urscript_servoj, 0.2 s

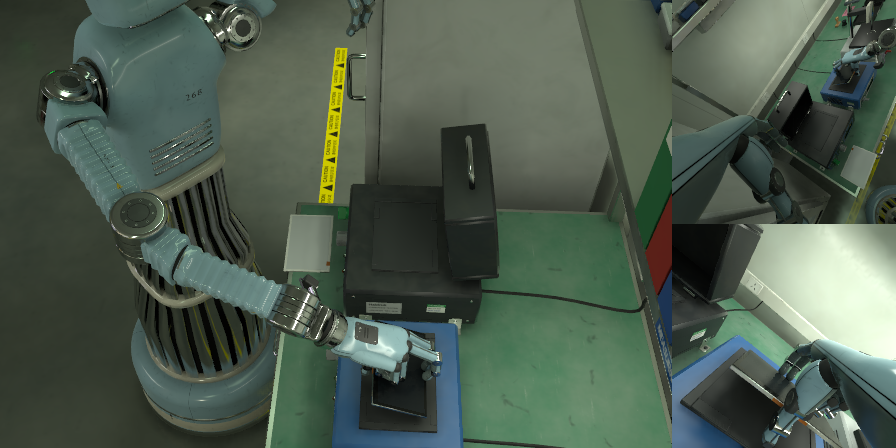R joints 81 28 -72 39 109 -36 -33, 745 -5 952, 2 1 -100, 71 70 2, 87, tips 14 38 130, 26 141 127, 7 143 128, -10 64 58, -22 63 51. L joints 26 126 35 112 130 -108 63, 269 258 1332, -40 -15 -91, -85 -31 42, 108, tips 16 -23 126, 25 -155 127, 6 -155 127, -11 -156 122, -28 -156 103. Torso joints 412. Camera 1215 -524 2115, -51 43 -75, 66 75 -2
servoj([1.4115, 0.4914, -1.2522, 0.6763, 1.9089, -0.6338, -0.5690]) # right
rq_move(49) # right
set_thumb([0.014, 0.038, 0.130]) # right
set_index([0.026, 0.141, 0.127]) # right
set_middle([0.007, 0.143, 0.128]) # right
set_ring([-0.010, 0.064, 0.058]) # right
set_little([-0.022, 0.063, 0.051]) # right
servoj([0.4556, 2.2058, 0.6029, 1.9477, 2.2629, -1.8767, 1.0919]) # left
rq_move(0) # left
set_thumb([0.016, -0.023, 0.126]) # left
set_index([0.025, -0.155, 0.127]) # left
set_middle([0.006, -0.155, 0.127]) # left
set_ring([-0.011, -0.156, 0.122]) # left
set_little([-0.028, -0.156, 0.103]) # left
set_torso([0.412])

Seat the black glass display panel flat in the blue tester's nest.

servoj([1.4082, 0.4854, -1.2501, 0.6694, 1.9073, -0.6304, -0.5733]) # right
rq_move(84) # right
set_thumb([0.015, 0.046, 0.131]) # right
set_index([0.025, 0.130, 0.128]) # right
set_middle([0.007, 0.133, 0.128]) # right
set_little([-0.021, 0.062, 0.051]) # right
servoj([0.4559, 2.2050, 0.6028, 1.9480, 2.2627, -1.8770, 1.0920]) # left
